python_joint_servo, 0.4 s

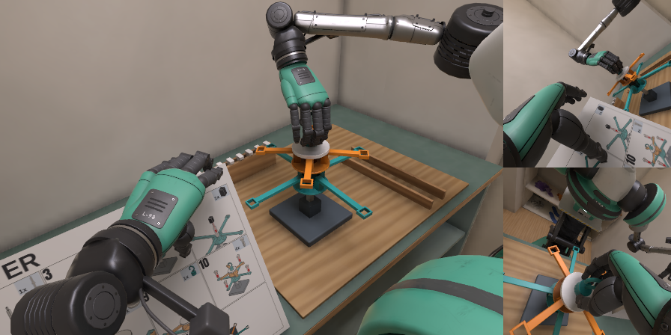R joints 118 13 -99 57 142 -113 -112, 488 -40 236, 0 0 -100, -96 27 0, 27, tips 15 24 124, 21 66 125, 4 65 126, -12 63 122, -28 65 109. L joints 1 45 42 135 105 -68 -38, 406 251 266, 54 -39 -74, -34 70 -62, 96, tips 15 12 123, 21 -106 124, 4 -106 125, -13 -107 122, -28 -104 102. Torso joints 209. Base. Camera 75 360 565, 70 -43 -57, -57 -82 -9
right.servo_j([2.056, 0.224, -1.732, 0.993, 2.470, -1.965, -1.960])
right.gripper.move(0.027)
right.move_thumb(0.015, 0.024, 0.124)
right.move_index(0.021, 0.066, 0.125)
right.move_middle(0.004, 0.065, 0.126)
right.move_ring(-0.012, 0.063, 0.122)
right.move_little(-0.028, 0.065, 0.109)
left.servo_j([0.014, 0.794, 0.733, 2.364, 1.840, -1.181, -0.666])
left.gripper.move(0.096)
left.move_thumb(0.015, 0.012, 0.123)
left.move_index(0.021, -0.106, 0.124)
left.move_middle(0.004, -0.106, 0.125)
left.move_ring(-0.013, -0.107, 0.122)
left.move_little(-0.028, -0.104, 0.102)
torso.move(0.209)
base.move(0.000, 0.000, 0.000)

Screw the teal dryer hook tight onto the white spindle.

right.servo_j([2.104, 0.525, -1.752, 1.368, 2.491, -1.439, -1.274])
right.gripper.move(0.023)
right.move_thumb(0.015, 0.029, 0.123)
right.move_index(0.021, 0.064, 0.125)
right.move_middle(0.004, 0.064, 0.124)
right.move_ring(-0.012, 0.061, 0.121)
right.move_little(-0.027, 0.063, 0.109)
left.servo_j([0.010, 0.789, 0.731, 2.363, 1.838, -1.181, -0.672])
torso.move(0.211)
